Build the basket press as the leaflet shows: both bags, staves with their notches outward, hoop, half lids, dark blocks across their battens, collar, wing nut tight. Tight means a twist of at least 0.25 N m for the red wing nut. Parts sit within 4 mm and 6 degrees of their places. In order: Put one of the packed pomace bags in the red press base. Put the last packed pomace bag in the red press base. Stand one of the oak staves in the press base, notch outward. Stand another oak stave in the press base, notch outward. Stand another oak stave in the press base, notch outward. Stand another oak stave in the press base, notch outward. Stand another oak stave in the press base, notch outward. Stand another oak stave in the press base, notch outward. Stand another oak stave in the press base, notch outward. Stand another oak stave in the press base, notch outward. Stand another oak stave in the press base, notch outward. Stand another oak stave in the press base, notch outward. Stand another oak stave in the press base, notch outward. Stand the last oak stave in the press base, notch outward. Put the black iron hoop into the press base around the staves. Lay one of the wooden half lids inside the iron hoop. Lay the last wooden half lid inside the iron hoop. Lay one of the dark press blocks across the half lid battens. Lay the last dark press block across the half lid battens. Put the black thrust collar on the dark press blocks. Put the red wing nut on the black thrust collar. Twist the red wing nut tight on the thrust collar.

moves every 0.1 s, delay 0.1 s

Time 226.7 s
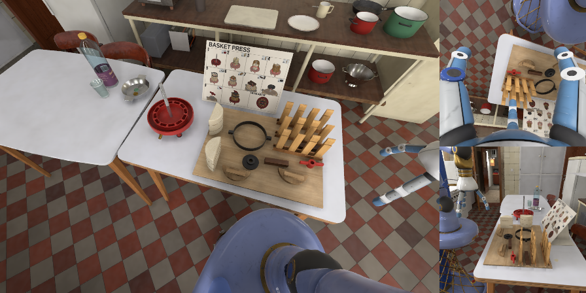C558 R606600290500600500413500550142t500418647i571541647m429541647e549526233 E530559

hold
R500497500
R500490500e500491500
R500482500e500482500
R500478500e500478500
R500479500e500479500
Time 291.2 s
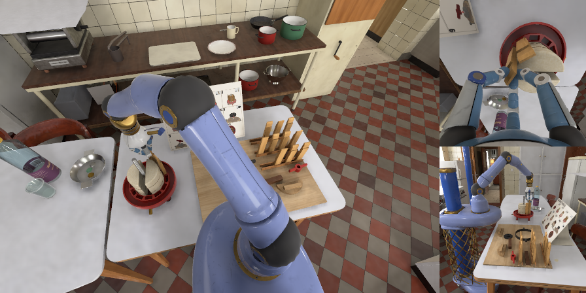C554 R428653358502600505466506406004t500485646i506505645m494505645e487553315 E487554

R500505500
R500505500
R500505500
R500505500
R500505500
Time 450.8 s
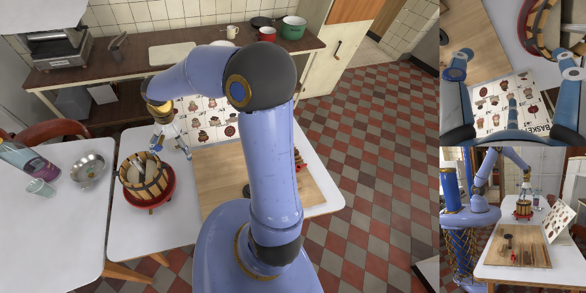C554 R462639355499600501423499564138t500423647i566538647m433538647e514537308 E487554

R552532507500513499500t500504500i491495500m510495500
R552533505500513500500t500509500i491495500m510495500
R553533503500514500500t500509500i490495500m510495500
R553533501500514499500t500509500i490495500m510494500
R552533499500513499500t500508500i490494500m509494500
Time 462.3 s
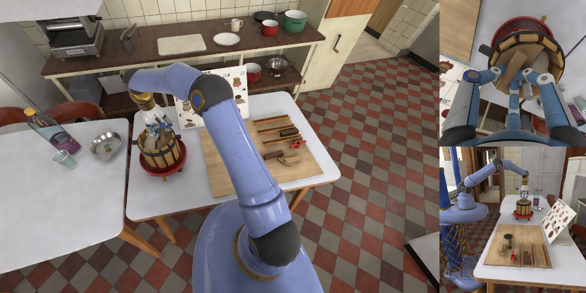C554 R439650381507600500402507483011t500479647i507507644m494507644e496565334 E487554

R500513500
R500511500
R500506499
R501502499
hold
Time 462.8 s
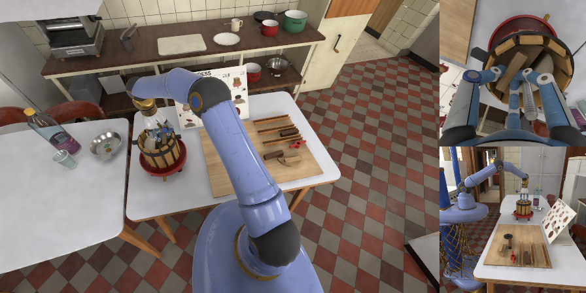C554 R439656381507600500402507483011t500479647i506507643m494507644e496567335 E487554

hold
Rt500511496i494493496m507493496
Rt500504499i498498499m502498499
Rt500499500i501500500m499500500
Rt500499500i501501500m499501500
Rt500498500i502501500m498501500
Rt500498500i502501500m498501500
Rt500496499i504502500m496501500
Rt500497499i503501500m497501500
Rt500500499
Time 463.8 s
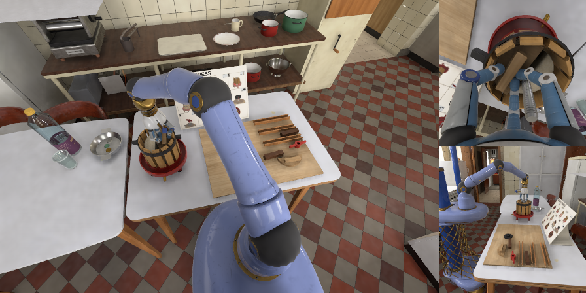C554 R439657381507600500402507483019t500475647i509510644m491510644e496567335 E487554

Rt500502500i505502501m495502501
Rt500503500i506502501m494502501
Ri507501502m493502502
Rm494501501
Ri504500501
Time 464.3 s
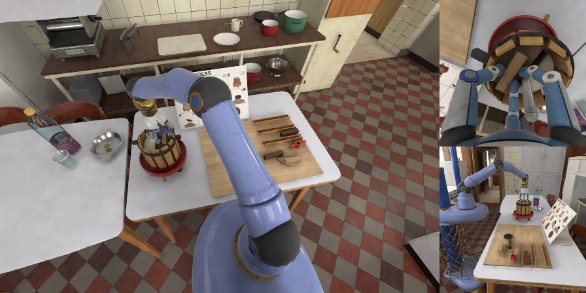C554 R439657381507600500402507483027t500476646i516512645m484512645e496567335 E487554

Rm497500501
R500497500
R500485500m498500501
R500470501m499500500
R501454501
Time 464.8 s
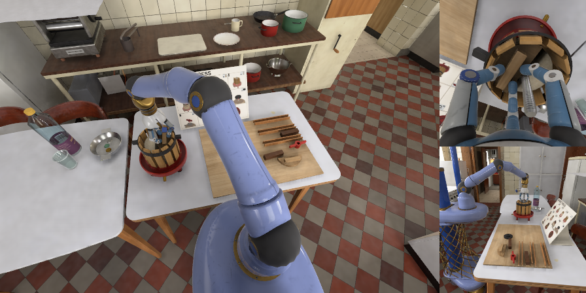C554 R439654381507600500402507483031t500476646i520512646m480512647e496566334 E487554

R503445500500501500500
R511450500500504500500
R523461500500507500500t500497500i504502500m497502500e519480492
R537482500500510500500t500494500i506503500m495503500e529477492
R550503499500514500500e534476489
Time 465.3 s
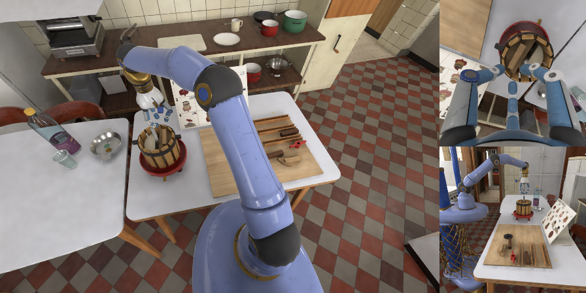C554 R444629381506600501401506488033t500476646i521512646m479512646e502556329 E487554

R556515499501516501500
R557521499501517501500
R558523499500517500500
R558523499500516500500
R558523499500517501500
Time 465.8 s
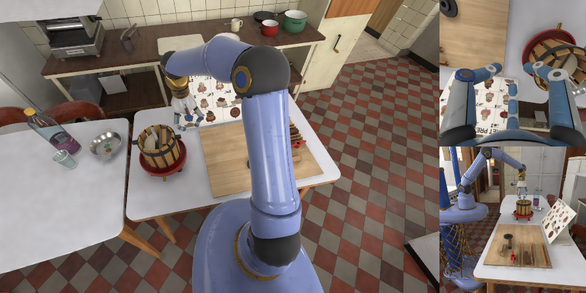C554 R474637380505600501402505518043t500470646i526515646m474515646e520544322 E487554

R558522499500517501500
R558523499500517500500
R558523499500517500500
R558523499500516500500
R558523499501516500500
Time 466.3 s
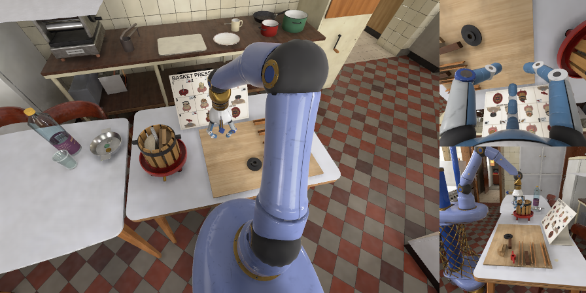C554 R507650380503600500413503549043t500470646i526515646m474515646e531541319 E487554

R558523499501517500500
R558523499500517500500
R558523499500517500500
R558523499501517500500
R558523499501516500500
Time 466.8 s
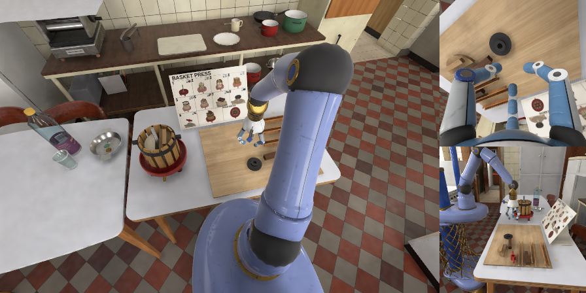C554 R539663379502600499433502575043t500470646i526515646m474515646e543544322 E487554

R558523499500516500500
R557523499500517500500
R557524499501517500500
R557523499501516500500
R555522499501516500500
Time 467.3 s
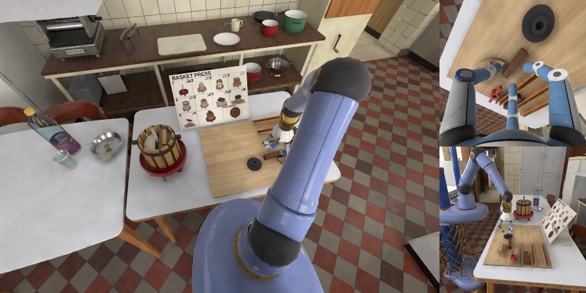C554 R571677379501600499461501592043t500470646i526515646m474515646e558553327 E487554

R546519499501514500500
R533514500500510500500
R518511499500505500500
R505510499
R500506500
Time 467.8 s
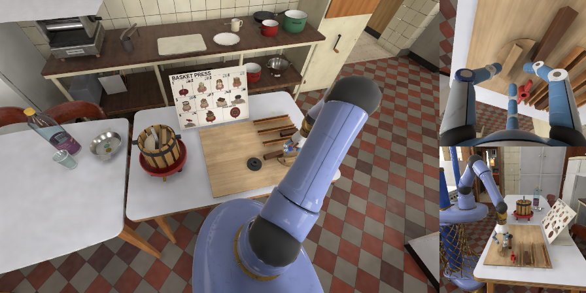C554 R593686378499600499482501598043t500470646i526515646m474515646e570563330 E487554

R499503501
R500502500
hold
hold
hold
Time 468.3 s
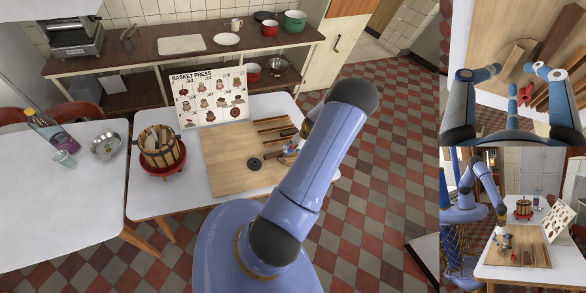C554 R593688378500600500481500598043t500470646i526515646m474515646e570565331 E487554

R499506499
R499513498500499500500
R500516499
R500514500
R499508500
